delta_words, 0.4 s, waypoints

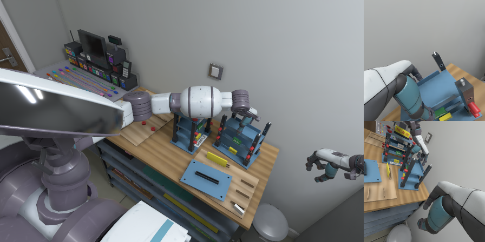R 598 685 456, -1 100 1, -20 -1 98, 16, tips 22 32 153, 23 84 155, 9 54 92. L 371 705 740, 1 100 0, -68 1 -73, 60, tips 21 -3 153, 22 -112 155, 9 -56 78. Base. Camera 890, 3 67 74, 100 -5 0

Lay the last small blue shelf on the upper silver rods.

R left 1 ccw 1 close 1t500500500i500501500m500500499 L right 0 open 5t498505500i500496500m500501501 B500500500
